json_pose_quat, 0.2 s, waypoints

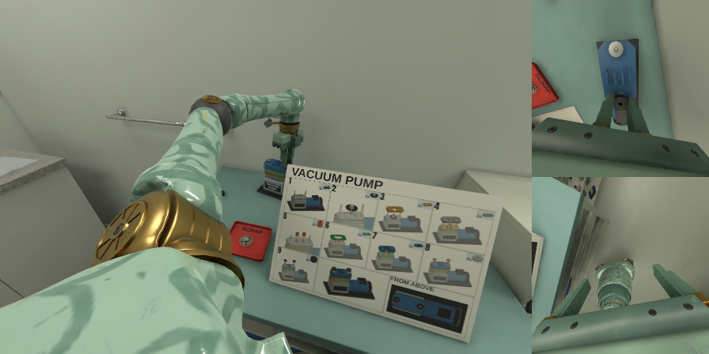R 449 -158 1022, 0 0 -100, 0 -100 0, 110. L 443 649 994, 0 0 -100, 94 33 0, 22. Base. Head 67 33. Camera 117 82 1354, 33 77 -55, 92 -39 0
{"right": {"position": [0.449, -0.158, 1.022], "rotation": [0.001, 1.000, 0.000, -0.002], "gripper": 0.110}, "left": {"position": [0.443, 0.649, 0.994], "rotation": [0.001, 0.579, 0.815, 0.000], "gripper": 0.022}, "base": [0.000, 0.000, 0.000], "head": [1.169, 0.580]}

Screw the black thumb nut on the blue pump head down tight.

{"right": {"position": [0.448, -0.157, 1.022], "rotation": [0.000, 1.000, 0.000, -0.001]}, "left": {"position": [0.442, 0.651, 0.995], "rotation": [-0.003, 0.880, 0.476, 0.003], "gripper": 0.018}, "head": [1.162, 0.580]}
